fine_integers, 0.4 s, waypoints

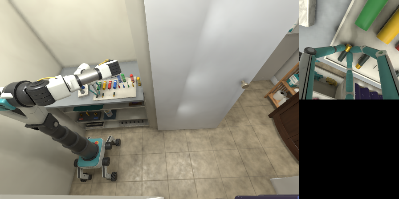R 412 -194 25, -10 0 -99, 2 -100 0, 9, tips 0 -16 201, 6 6 200, -6 5 199. Base. Camera -407 -776 998, 59 7 -81, -2 -100 -9
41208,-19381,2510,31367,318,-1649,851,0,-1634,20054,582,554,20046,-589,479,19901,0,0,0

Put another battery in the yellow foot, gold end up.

43648,-16693,10933,34073,3110,2045,0,0,-350,19693,326,-538,19767,-393,-128,19758,8,1,1
